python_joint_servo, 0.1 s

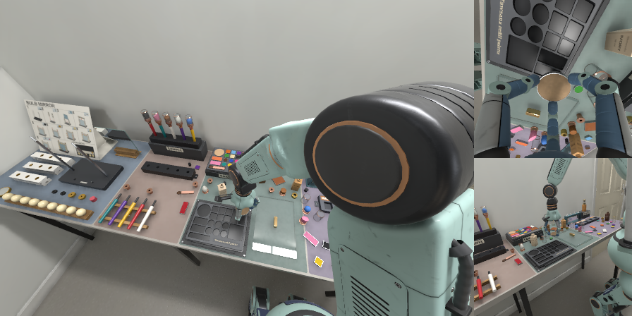R joints -37 25 119 -9 31 52, 324 253 84, -1 -1 -100, 99 -14 0, 53, tips 0 -33 146, 31 17 146, -31 17 146. Torso joints 284. Base. Camera 49 224 713, 65 12 -75, 18 -98 0
arm.servo_j([-0.640, 0.431, 2.075, -0.151, 0.546, 0.907])
arm.gripper.move(0.053)
arm.move_thumb(0.000, -0.033, 0.146)
arm.move_index(0.031, 0.017, 0.146)
arm.move_middle(-0.031, 0.017, 0.146)
torso.move(0.284)
base.move(0.000, 0.000, 0.000)

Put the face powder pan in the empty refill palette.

arm.servo_j([-0.738, 0.490, 1.973, -0.150, 0.595, 1.013])
arm.gripper.move(0.038)
arm.move_thumb(0.000, -0.028, 0.145)
arm.move_index(0.024, 0.013, 0.144)
arm.move_middle(-0.024, 0.014, 0.145)
